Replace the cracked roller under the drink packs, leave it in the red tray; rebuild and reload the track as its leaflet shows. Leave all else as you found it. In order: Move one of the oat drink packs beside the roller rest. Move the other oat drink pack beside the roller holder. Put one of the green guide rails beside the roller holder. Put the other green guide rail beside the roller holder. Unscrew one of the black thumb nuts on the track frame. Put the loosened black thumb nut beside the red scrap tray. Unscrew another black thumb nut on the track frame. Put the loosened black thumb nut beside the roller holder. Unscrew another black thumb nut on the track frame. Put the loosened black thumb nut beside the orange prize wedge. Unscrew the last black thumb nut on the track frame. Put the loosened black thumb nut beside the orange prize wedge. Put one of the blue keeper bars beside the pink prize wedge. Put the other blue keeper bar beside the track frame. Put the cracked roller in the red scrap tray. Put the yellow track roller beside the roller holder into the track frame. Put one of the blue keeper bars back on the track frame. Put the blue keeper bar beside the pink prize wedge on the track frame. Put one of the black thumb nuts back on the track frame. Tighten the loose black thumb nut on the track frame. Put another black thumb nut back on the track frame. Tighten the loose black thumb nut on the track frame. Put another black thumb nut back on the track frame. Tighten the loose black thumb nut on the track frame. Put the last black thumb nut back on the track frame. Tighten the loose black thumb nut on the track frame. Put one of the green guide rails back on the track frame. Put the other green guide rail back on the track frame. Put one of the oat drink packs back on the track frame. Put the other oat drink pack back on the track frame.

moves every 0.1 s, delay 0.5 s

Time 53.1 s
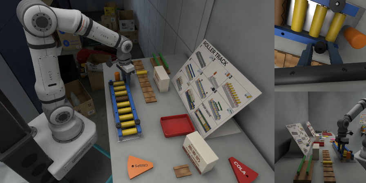C544 R484661434500600500457500590033e422552385

R500500500500551500500
R500500500501551500500
R500500500501552500500
R500500500500552500500
R500500500500552500500
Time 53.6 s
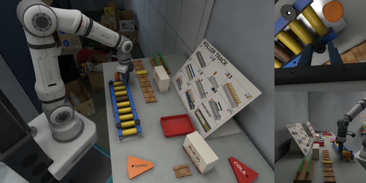C544 R484661434500600500551500586033e422552385

R500500500501552500500
R499499500501548500500
R500500500500530501500
R500500500500511500500
R500500500500502500500
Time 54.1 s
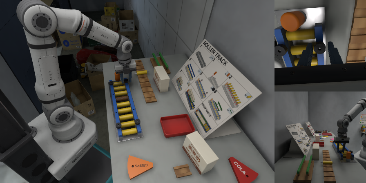C544 R484661434500600500600500505033e422552385

hold
R500500500500500500481
hold
hold
hold
